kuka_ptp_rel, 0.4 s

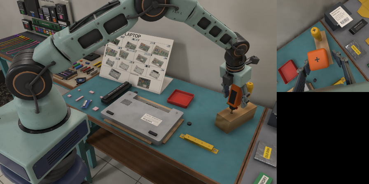R joints 45 58 2 66 8 37 -23, 578 -477 153, 32 -15 -94, -45 -89 -1, 74. Torso joints 444. Base. Camera -277 -503 709, 72 41 -56, 49 -87 -2

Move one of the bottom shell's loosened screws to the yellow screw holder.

PTP_REL {A1 0.64, A2 -8.14, A3 0.65, A4 16.51, A5 -0.05, A6 -6.42, A7 -1.62}
GRIP(34.4)
